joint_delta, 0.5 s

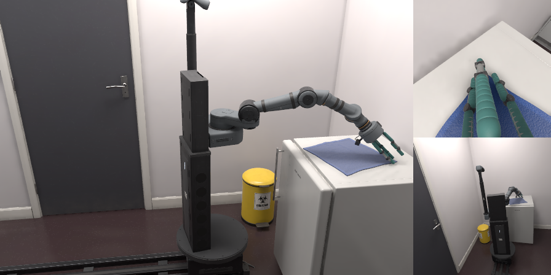R joints 50 -26 66 51 -36 22 1, 789 -460 877, 59 -45 -67, -25 -89 38, 52. Torso joints 683. Base. Camera -541 -1755 1678, 26 88 -39, 96 -28 -1

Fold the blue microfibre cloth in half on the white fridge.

R506494501513501493507480
